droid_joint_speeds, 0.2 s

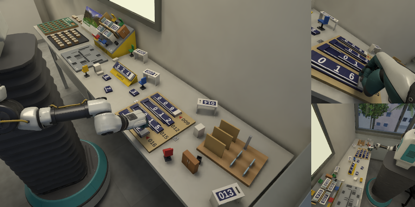R joints 0 26 85 60 -35 -36, 482 -331 57, 30 18 -94, 91 25 33, 0, tips 21 44 80, 17 48 125, 6 43 74, -10 40 66, -22 39 59. Torso joints 458. Base. Camera 327 -931 754, 26 69 -68, 93 -37 -1

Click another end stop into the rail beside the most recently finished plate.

[-0.04, 0.03, 0.12, -0.12, -0.04, 0.20, 1.00, 0.000, 0.000, 0.000, 0.000, 0.000, 0.000, 0.000, 0.000, 0.000, 0.000, 0.000, 0.000, 0.000, 0.000, 0.000, 0.000, 0.000, 0.000, 0.00]
